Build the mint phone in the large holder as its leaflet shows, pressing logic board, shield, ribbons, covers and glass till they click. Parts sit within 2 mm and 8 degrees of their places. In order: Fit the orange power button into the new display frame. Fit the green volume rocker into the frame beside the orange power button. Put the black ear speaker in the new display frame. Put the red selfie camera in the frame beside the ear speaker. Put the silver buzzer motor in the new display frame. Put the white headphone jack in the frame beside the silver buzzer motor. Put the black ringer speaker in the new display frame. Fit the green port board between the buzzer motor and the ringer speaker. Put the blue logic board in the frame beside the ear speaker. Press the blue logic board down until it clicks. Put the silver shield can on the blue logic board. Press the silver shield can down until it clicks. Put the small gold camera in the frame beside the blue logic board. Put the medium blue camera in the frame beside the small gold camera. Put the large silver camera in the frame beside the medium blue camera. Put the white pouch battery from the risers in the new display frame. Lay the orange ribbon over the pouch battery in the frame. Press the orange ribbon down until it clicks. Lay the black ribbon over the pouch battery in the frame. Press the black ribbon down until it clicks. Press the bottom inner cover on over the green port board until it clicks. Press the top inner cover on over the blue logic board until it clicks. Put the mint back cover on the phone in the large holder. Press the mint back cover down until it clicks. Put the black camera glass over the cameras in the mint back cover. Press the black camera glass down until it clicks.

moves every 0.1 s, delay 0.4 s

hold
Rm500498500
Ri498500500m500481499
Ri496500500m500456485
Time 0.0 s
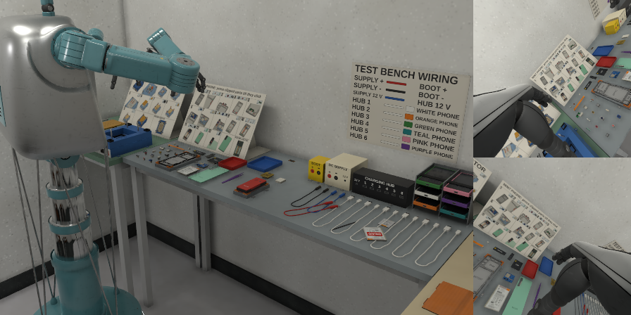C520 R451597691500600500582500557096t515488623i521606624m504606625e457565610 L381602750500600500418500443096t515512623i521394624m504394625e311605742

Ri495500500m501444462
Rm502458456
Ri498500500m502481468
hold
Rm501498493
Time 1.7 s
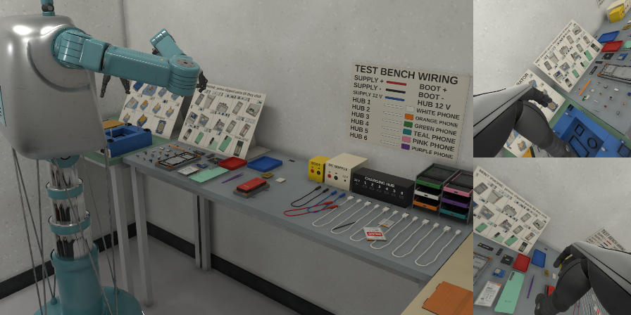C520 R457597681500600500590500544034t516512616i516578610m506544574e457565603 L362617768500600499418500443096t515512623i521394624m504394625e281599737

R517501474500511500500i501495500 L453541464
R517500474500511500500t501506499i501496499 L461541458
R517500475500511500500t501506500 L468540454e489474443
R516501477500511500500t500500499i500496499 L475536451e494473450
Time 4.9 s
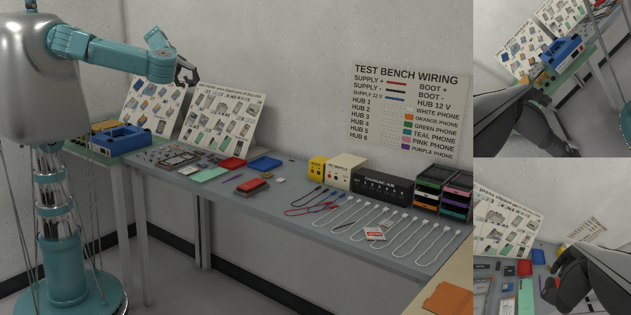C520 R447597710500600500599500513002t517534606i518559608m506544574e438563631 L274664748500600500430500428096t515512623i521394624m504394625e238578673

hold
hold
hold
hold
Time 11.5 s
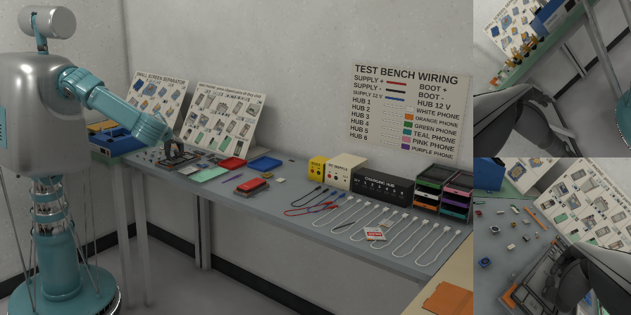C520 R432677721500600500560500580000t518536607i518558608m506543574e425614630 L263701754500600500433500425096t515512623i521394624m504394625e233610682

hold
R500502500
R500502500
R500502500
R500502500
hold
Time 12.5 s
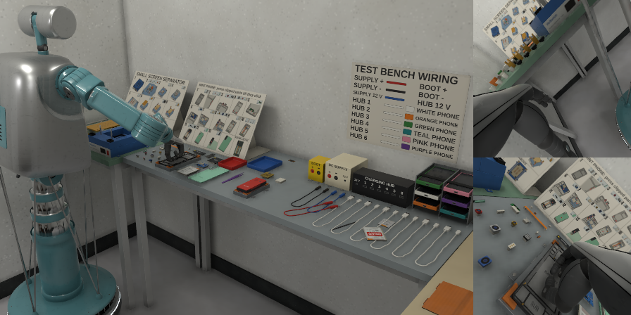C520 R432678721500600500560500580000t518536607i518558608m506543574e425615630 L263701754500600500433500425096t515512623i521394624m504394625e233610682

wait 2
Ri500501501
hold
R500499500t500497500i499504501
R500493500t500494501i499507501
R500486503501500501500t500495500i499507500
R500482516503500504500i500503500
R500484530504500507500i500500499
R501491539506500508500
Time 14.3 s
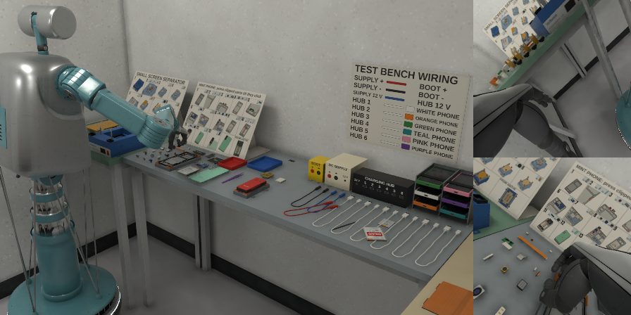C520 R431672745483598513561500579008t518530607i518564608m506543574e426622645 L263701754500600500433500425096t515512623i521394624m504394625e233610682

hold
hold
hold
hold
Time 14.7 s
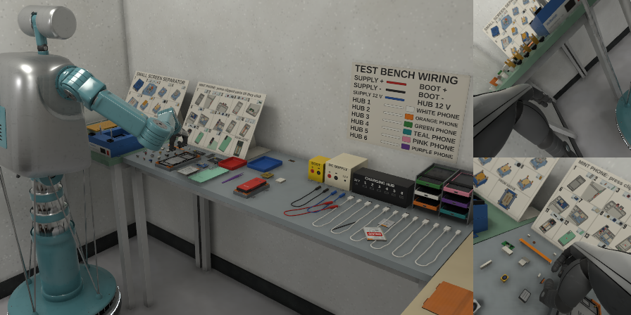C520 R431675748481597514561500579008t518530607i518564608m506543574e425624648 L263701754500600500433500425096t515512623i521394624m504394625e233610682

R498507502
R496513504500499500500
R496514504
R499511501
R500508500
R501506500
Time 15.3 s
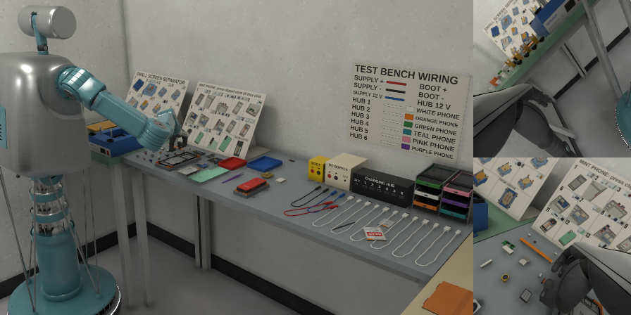C520 R430677748481597514561500580008t518530607i518564608m506543574e425625648 L263701754500600500433500425096t515512623i521394624m504394625e233610682

R500503500
hold
hold
hold
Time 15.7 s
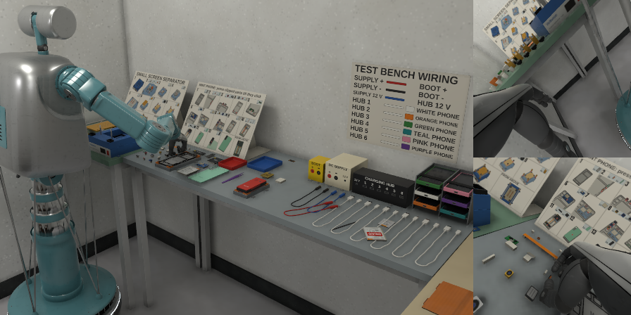C520 R430681749481597514560500580008t518530607i518564608m506543574e423627649 L263701754500600500433500425096t515512623i521394624m504394625e233610682

Rt500505500i500495500
hold
Ri501495500
Ri501495500
Ri501495500
Rt500501500i500495500
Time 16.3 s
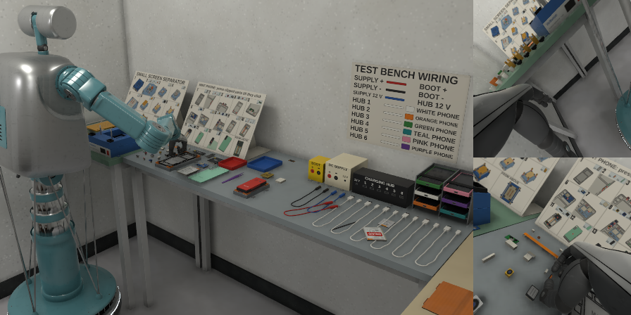C520 R430682749481597514560500580007t518531607i518563608m506543574e423627649 L263701754500600500433500425096t515512623i521394624m504394625e233610682

Rt500502500i500495500
Rt500503500i500496500
Rt500503500
Rt500504500
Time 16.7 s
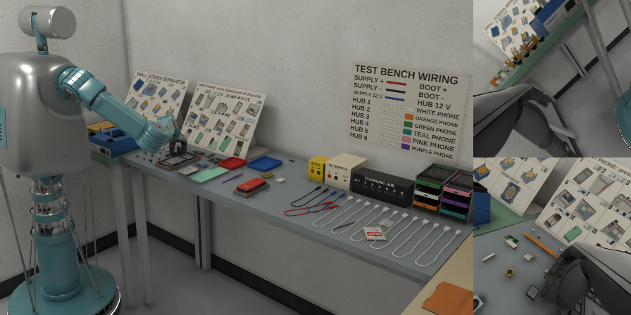C520 R430682749481597514560500580000t518535607i519558608m506543574e423627649 L263701754500600500433500425096t515512623i521394624m504394625e233610682

Rt500504500
Rt500500499
Rt501502498i501496498m500500499
Rt501502498m500500497
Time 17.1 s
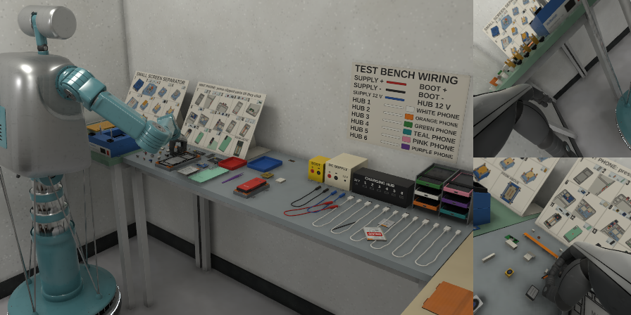C520 R430682749481597514560500580000t518538607i519552608m506543574e423627649 L263701754500600500433500425096t515512623i521394624m504394625e233610682

hold
Rm500500497
Rt500502499i500498499m500500497
R499501500m500500497
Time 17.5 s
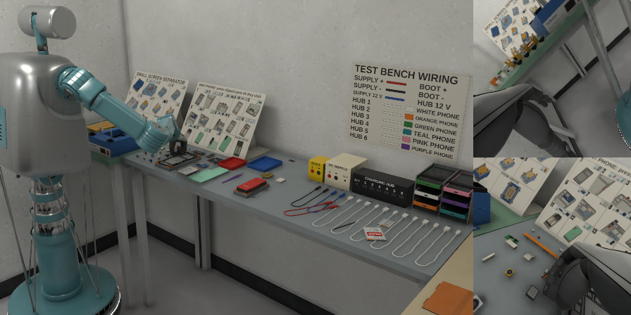C520 R430682749481597514560500580000t518540606i519551608m507543574e423627649 L263701754500600500433500425096t515512623i521394624m504394625e233610682

hold
hold
Rt500503498m500501499
Rm500501499
R500499500m500500498
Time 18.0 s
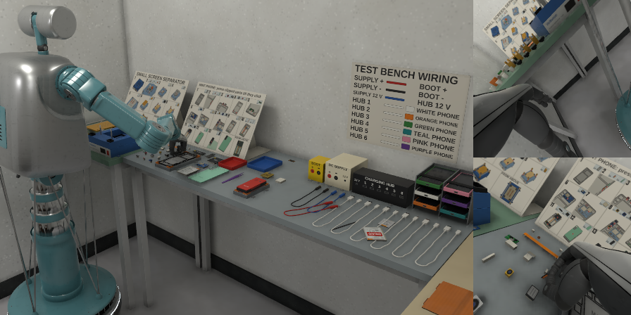C520 R430682749481597514560500580000t518540606i519551608m507543570e423627649 L263701754500600500433500425096t515512623i521394624m504394625e233610682

R500496500t500503499m500500499
R501493500
R501489500i501497498
R500486500
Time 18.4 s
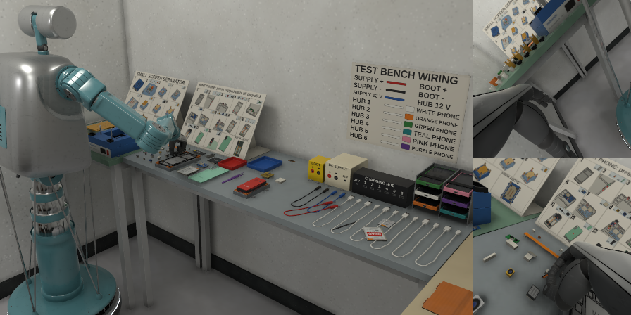C520 R429682749481597514560500580000t518540606i519551608m507544568e423627649 L263701754500600500433500425096t515512623i521394624m504394625e233610682

R500483501
R500483500t500502499i500498499
R500489500
Rm500500501
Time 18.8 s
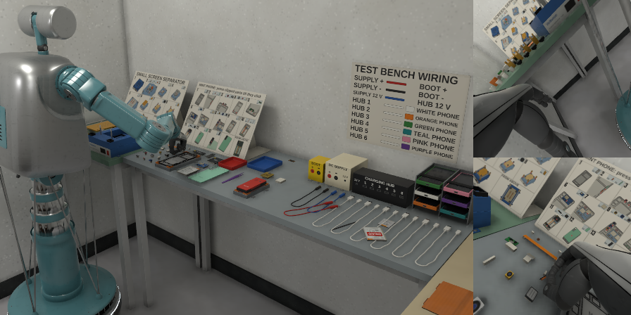C520 R429679749481597514560500580000t517540606i519551608m507544567e424627649 L263701754500600500433500425096t515512623i521394624m504394625e233610682

Rt500501499
Ri500499499
hold
R500496500500497500500t500500499i500501499m500500502
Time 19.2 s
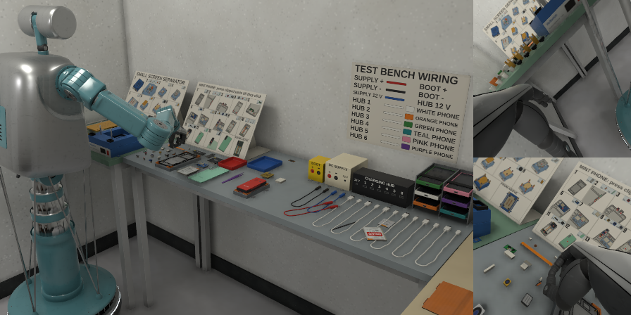C520 R429673749481597514560500580000t517540606i519551608m507544567e425624649 L263701754500600500433500425096t515512623i521394624m504394625e233610682

R500493501500492499500t500497500i499506500m500499504e506490501
R499494501499485498500t500495500i499508500m500499504
R499497502498478497500i499507501m500499504
R498498502498473496500m499500502
R498499502498471495500i500502500m499500502
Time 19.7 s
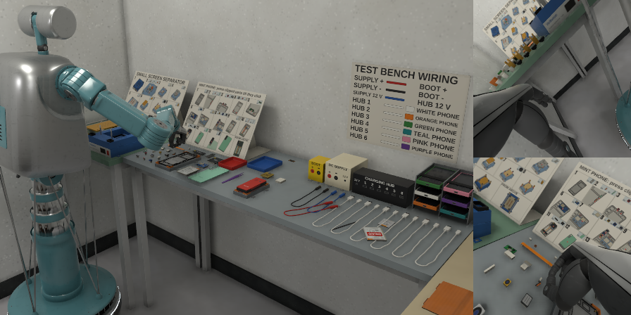C520 R429672749481597514559500581000t517539606i519551608m507544568e425624649 L263701754500600500433500425096t515512623i521394624m504394625e233610682

R498500502499471494500m500501502
R498500502500470494500
R497500502500470494500
R497499502500470495500
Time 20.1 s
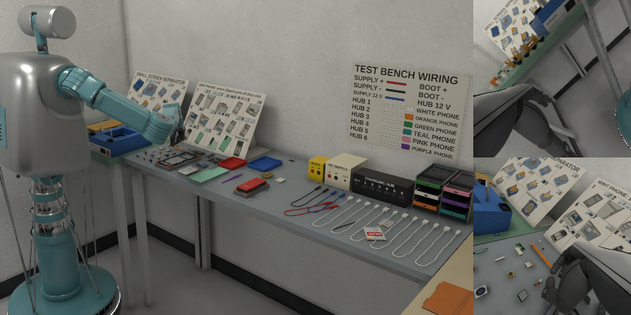C520 R429671750482598506532500595001t517535606i518559608m507543573e429619651 L263701754500600500433500425096t515512623i521394624m504394625e233610682

R498500501501470495500
R498501501502470495500
R498504501502473495500
R498507501502478496500
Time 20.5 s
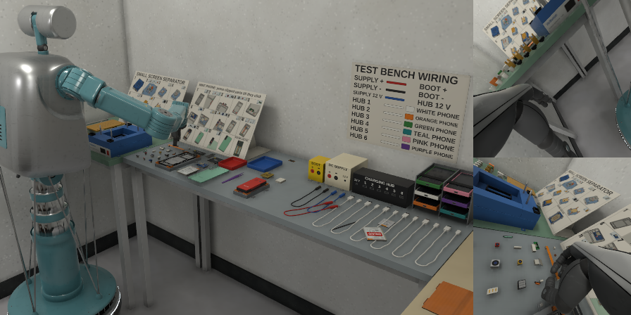C520 R428671750488599500495500600002t517534606i518560608m507544574e430617656 L263701754500600500433500425096t515512623i521394624m504394625e233610682

R499510500501486498500
R500510500501493499500
R500507500500497499500
R500502500
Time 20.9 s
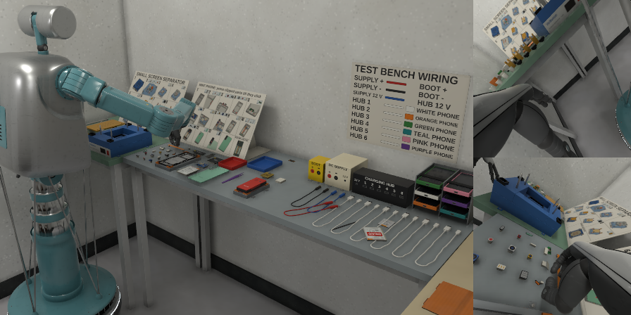C520 R428671751497600499449500586003t517534606i518560608m507544575e430617662 L263701754500600500433500425096t515512623i521394624m504394625e233610682

hold
hold
hold
hold
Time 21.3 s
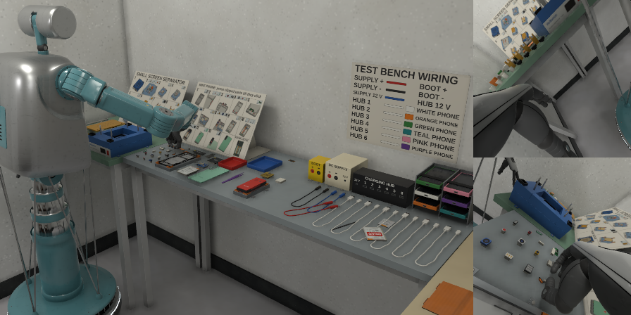C520 R427675751500600500438500578003t517534606i518560608m507544575e429618665 L263701754500600500433500425096t515512623i521394624m504394625e233610682

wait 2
R498508498500499500500
R496515496
R496515497
R498512499
R500507500
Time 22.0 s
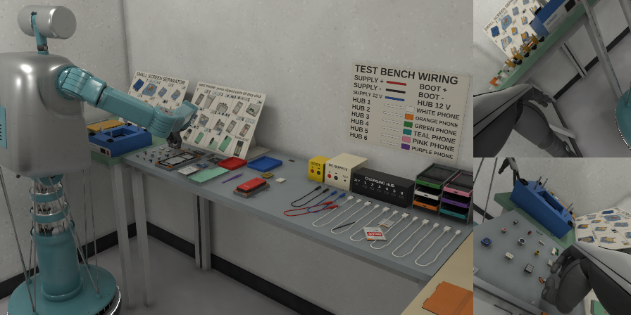C520 R427675751500600500438500578003t517534606i518560608m507544575e429618665 L263701754500600500433500425096t515512623i521394624m504394625e233610682

R500504500
hold
hold
hold
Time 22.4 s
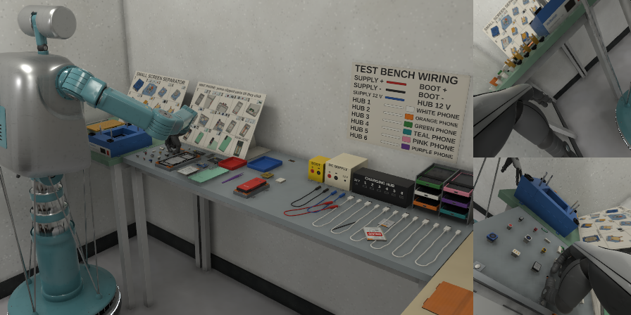C520 R426681750500600500437500578003t517534606i518560608m507544575e428621665 L263701754500600500433500425096t515512623i521394624m504394625e233610682

R500501500
hold
R500502500
hold
R500502500
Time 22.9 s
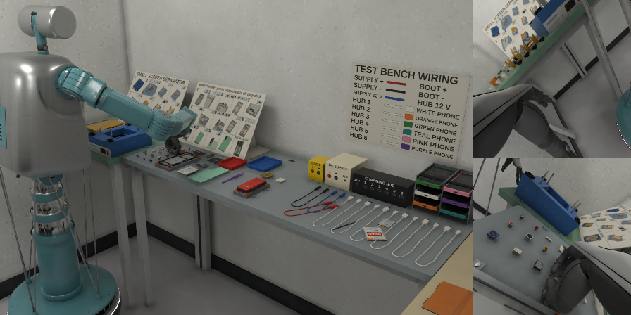C520 R426682750500600500437500578003t517534606i518560608m507544575e428621665 L263701754500600500433500425096t515512623i521394624m504394625e233610682

R500502500
R500502499
R500503499
R500503499500499500500
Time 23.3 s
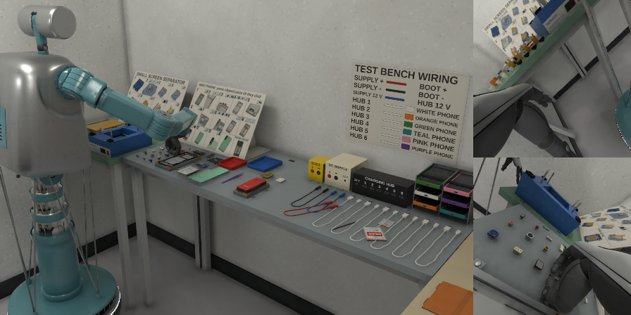C520 R426682750500600500437500578003t517534606i518560608m507544575e428621665 L263701754500600500433500425096t515512623i521394624m504394625e233610682

R500500500500500500500i499500501
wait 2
Ri500500501
hold
Ri500499501
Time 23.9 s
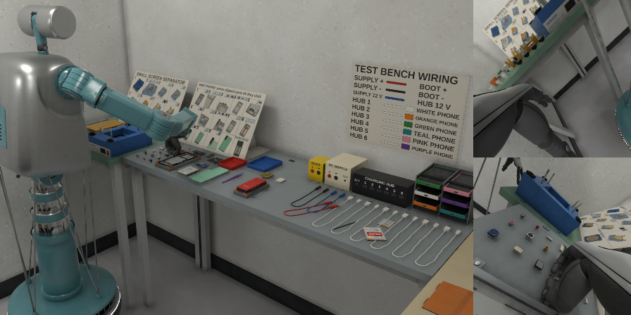C520 R426682750500600500437500577002t517534606i518560607m507544575e427621665 L263701754500600500433500425096t515512623i521394624m504394625e233610682

R500500499
hold
hold
R500500500500499500500
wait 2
Rt500502501i500497500
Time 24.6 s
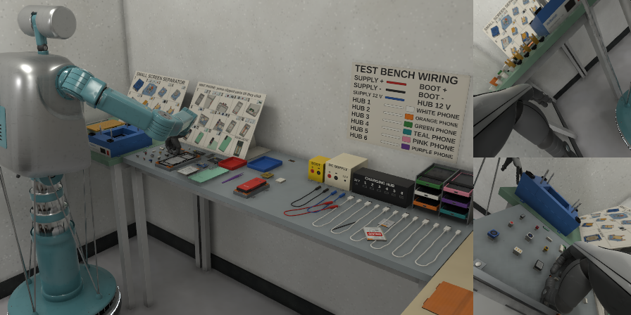C520 R426682750500600500437500578002t517534606i518559608m507544575e428621665 L263701754500600500433500425096t515512623i521394624m504394625e233610682

Rt501504501i501495500
hold
Rt500503500i500495499
Rt500502499i500497499
Rt500498499i500500499
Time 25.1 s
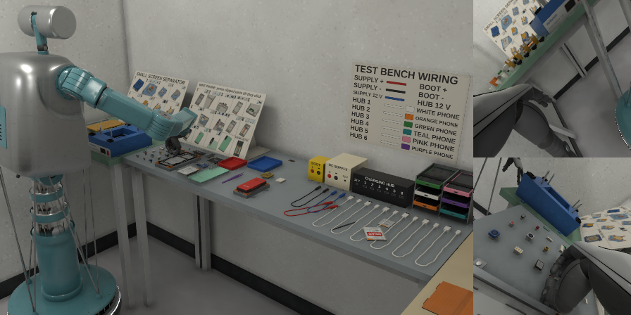C520 R426682750500600500436500577001t517534606i518558609m507544575e428621665 L263701754500600500433500425096t515512623i521394624m504394625e233610682

Rt500500498i500498498m500500499
Rt501501498i501497498m500500497
Rt500503498i501495498
Rt501504498m500500497
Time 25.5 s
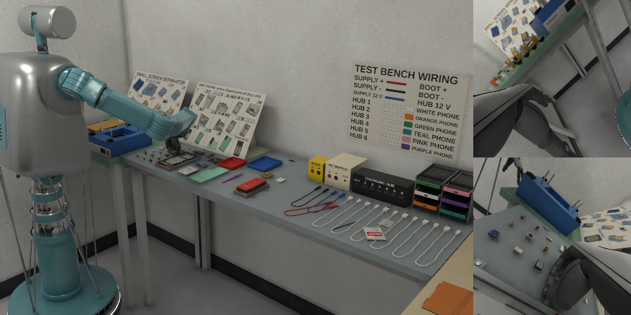C520 R426682750500600500436500577000t518538607i519553608m507544575e428621665 L263701754500600500433500425096t515512623i521394624m504394625e233610682

Rt500505498m500500497
Ri501495498m500500497
Rt501506497i501495497m500500497
Ri501494497m500500497
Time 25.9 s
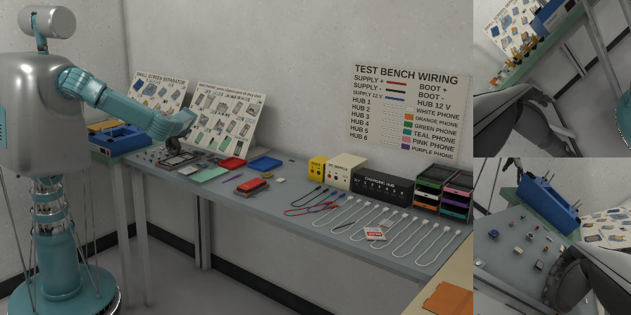C520 R426682750500600500436500577000t518537606i519552607m507544572e428621665 L263701754500600500433500425096t515512623i521394624m504394625e233610682

R500497500
R500494500t500507497m500500497
R500489500
R500486500m500500497
